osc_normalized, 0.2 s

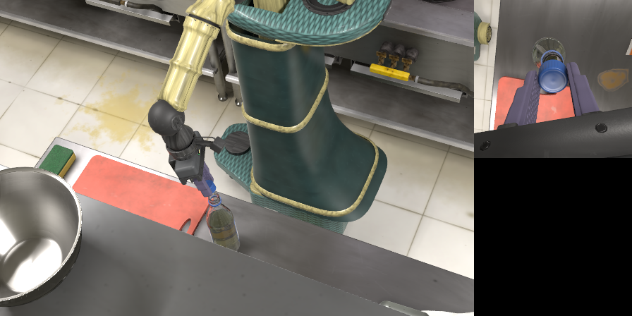R 6 -608 275, 27 -3 -96, 40 -91 14, 31. Camera 647 -1364 1727, -34 47 -81, 89 43 -13

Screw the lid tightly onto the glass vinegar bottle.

[0.007, -0.002, -0.067, 0.000, 0.000, 0.000, 1.00]
